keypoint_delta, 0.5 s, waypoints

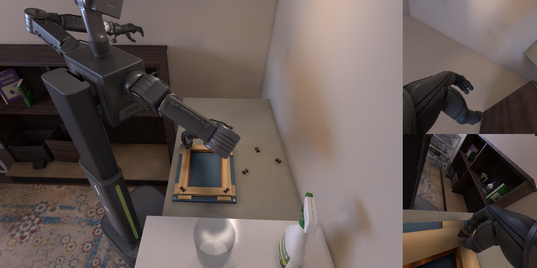R -78 848 870, -1 100 1, -68 -2 73, 15, tips 13 25 104, 20 52 105, 5 53 105, -9 35 47, -18 35 43. L -374 501 1419, 41 78 48, -81 55 -21, 45, tips 12 -10 104, 20 -68 105, 5 -68 105, -9 -33 56, -18 -33 50. Base. Camera 881, -1 66 75, 100 1 0

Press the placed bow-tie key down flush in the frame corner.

R494491506505499494496499504t500497500i500504500m500504500r500499507l501498504 L500500500501500499501500499t500500500i500500500m500500500r500500500l500500500 B500500500
